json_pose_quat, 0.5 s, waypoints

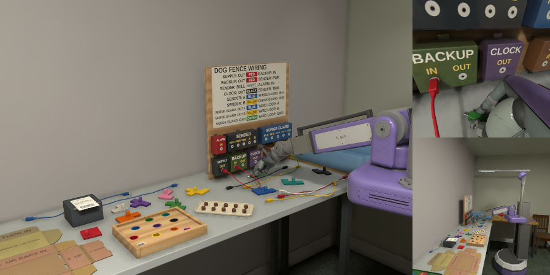R 738 -172 14, 41 38 -83, 64 -76 -3, 0, tips 16 39 122, 16 62 122, 6 34 82, -8 30 73, -17 31 64. Base. Camera -271 1321 626, 64 -73 -22, -75 -66 -3
{"arm": {"position": [0.738, -0.172, 0.014], "rotation": [0.112, -0.900, -0.324, -0.269], "gripper": 0.000, "thumb": [0.016, 0.039, 0.122], "index": [0.016, 0.062, 0.122], "middle": [0.006, 0.034, 0.082], "ring": [-0.008, 0.030, 0.073], "little": [-0.017, 0.031, 0.064]}, "base": [0.000, 0.000, 0.000]}

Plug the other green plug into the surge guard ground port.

{"arm": {"position": [0.737, -0.173, 0.026], "rotation": [0.111, -0.901, -0.322, -0.269], "thumb": [0.016, 0.045, 0.119], "index": [0.017, 0.056, 0.121], "middle": [0.006, 0.032, 0.075], "ring": [-0.008, 0.029, 0.066], "little": [-0.016, 0.031, 0.061]}}
